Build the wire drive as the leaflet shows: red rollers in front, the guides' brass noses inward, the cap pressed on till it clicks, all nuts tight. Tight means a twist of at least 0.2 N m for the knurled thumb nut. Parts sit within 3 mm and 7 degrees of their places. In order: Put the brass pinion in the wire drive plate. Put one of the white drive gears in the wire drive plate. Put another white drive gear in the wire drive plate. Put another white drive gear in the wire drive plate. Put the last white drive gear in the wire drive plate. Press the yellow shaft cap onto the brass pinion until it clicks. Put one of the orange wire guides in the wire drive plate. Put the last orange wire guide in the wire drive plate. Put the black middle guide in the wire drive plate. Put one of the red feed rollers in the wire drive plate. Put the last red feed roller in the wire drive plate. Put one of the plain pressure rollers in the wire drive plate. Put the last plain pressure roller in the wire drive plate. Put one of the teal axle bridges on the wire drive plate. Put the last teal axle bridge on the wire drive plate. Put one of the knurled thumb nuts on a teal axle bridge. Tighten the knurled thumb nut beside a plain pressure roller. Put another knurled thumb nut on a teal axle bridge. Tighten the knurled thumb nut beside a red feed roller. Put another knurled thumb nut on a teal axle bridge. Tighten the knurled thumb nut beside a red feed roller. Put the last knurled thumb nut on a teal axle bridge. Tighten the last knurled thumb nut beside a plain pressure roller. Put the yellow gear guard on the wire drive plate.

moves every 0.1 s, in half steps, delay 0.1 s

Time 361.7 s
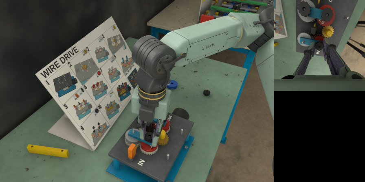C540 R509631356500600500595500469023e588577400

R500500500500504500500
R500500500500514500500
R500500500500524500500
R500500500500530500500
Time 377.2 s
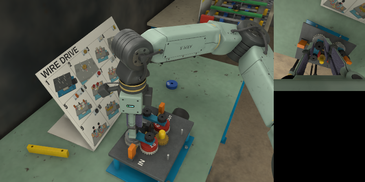C540 R498630362500600500490500599030e577587403

R500500500500380500500e498502500
R500500500500380500500e498504500
R500500500500380500500e498502500
R500500500500380500500e502492498
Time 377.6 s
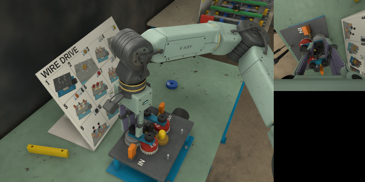C540 R498630362500600500416500555030e577587403

R500500500500380500500e500500500
R500500500500378500500e500500500
R500500500500376500500e496506501
R500500500500378500500e500500500
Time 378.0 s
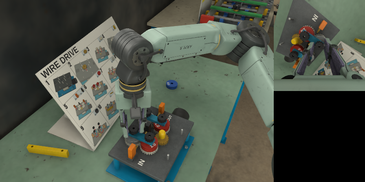C540 R498630362500600500405500469030e577587403

R500500500500390500469e500502500
R500500502500428500500
hold
hold
